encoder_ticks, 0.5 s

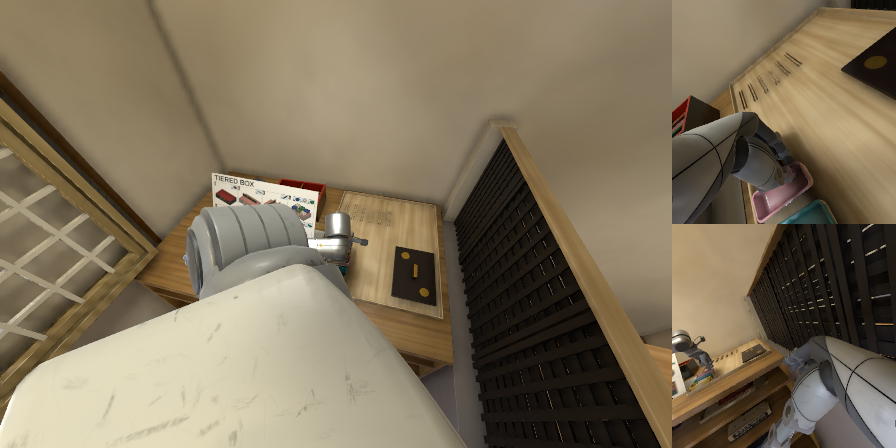R joints -60 5 10 138 91 -68 -27, 137 -164 125, 0 85 -52, 99 8 14, 104, tips 9 -10 133, 25 112 135, 6 113 135, -11 113 131. L joints -25 46 -10 121 14 -76 75, 325 495 40, -16 -18 -97, -63 -74 24, 0, tips 17 -42 135, 25 -57 134, 7 -56 133, -11 -44 71. Torso joints 917. Base. Head 64 48. Camera 84 73 764, 29 60 -75, 90 -43 0
1371,2102,2157,3616,3081,1270,1737,104,9,-10,133,25,112,135,6,113,135,-11,113,131,1759,2575,1932,3428,2210,1182,2905,0,17,-42,135,25,-57,134,7,-56,133,-11,-44,71,917,0,0,2048,2779,2598

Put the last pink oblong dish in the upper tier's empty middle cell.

1371,2102,2157,3616,3081,1270,1737,104,9,-10,133,25,112,135,7,113,135,-11,113,131,1753,2594,1957,3474,2237,1144,2906,0,20,-54,131,24,-51,131,6,-50,130,-11,-44,71,917,0,0,2048,2779,2598
